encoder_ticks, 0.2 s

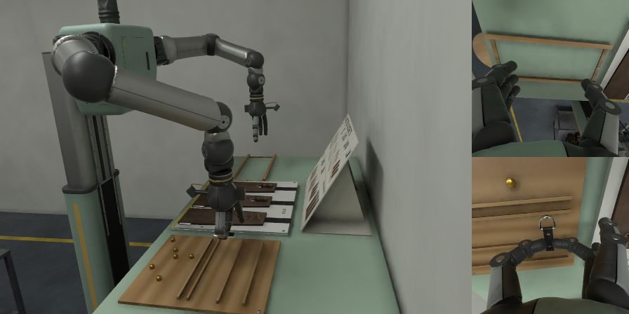R joints 81 57 -107 100 -64 -7 42, 480 -320 47, 1 6 -100, 1 100 6, 8, tips 0 -15 129, 23 82 144, 0 10 131, -23 80 145. L joints 102 68 -116 109 -74 0 -140, 456 390 145, 0 -1 -100, -1 -100 1, 105, tips 0 62 145, 23 -60 147, 0 -61 146, -23 -61 146. Torso joints 858. Base. Camera 718 -1165 505, -22 94 -28, 98 21 -6
2971,2695,830,3190,1323,1972,2530,8,0,-15,129,23,82,144,0,10,131,-23,80,145,3209,2816,723,3292,1210,2046,456,105,0,62,145,23,-60,147,0,-61,146,-23,-61,146,858,0,0,2048

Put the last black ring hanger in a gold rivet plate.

2963,2623,845,3177,1324,1973,2587,0,0,-10,126,23,80,144,0,2,126,-23,80,145,3209,2817,723,3292,1211,2045,456,106,0,63,145,23,-61,147,0,-61,146,-23,-61,146,859,0,0,2048
